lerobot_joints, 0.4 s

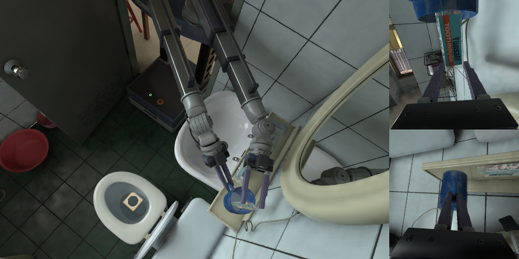R joints -54 220 235 23 -34 -27, 625 716 1030, 31 80 -51, -93 36 0, 10. L joints 54 109 144 92 -33 -91, 658 783 1155, 93 36 2, -36 93 0, 44. Torso joints 664. Camera 836 606 1798, -37 -13 -92, -58 81 12
{"right_j1.pos": -54.2, "right_j2.pos": 220.0, "right_j3.pos": 235.4, "right_j4.pos": 23.0, "right_j5.pos": -33.7, "right_j6.pos": -26.9, "right_grip.pos": 12, "left_j1.pos": 53.8, "left_j2.pos": 108.6, "left_j3.pos": 143.8, "left_j4.pos": 91.7, "left_j5.pos": -32.9, "left_j6.pos": -91.5, "left_grip.pos": 55, "t1.pos": 663.7}

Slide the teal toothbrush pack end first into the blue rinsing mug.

{"right_j1.pos": -54.2, "right_j2.pos": 220.2, "right_j3.pos": 235.6, "right_j4.pos": 23.0, "right_j5.pos": -33.7, "right_j6.pos": -26.8, "right_grip.pos": 0, "left_j1.pos": 53.3, "left_j2.pos": 113.3, "left_j3.pos": 148.3, "left_j4.pos": 85.2, "left_j5.pos": -32.5, "left_j6.pos": -86.1, "left_grip.pos": 38, "t1.pos": 663.7}
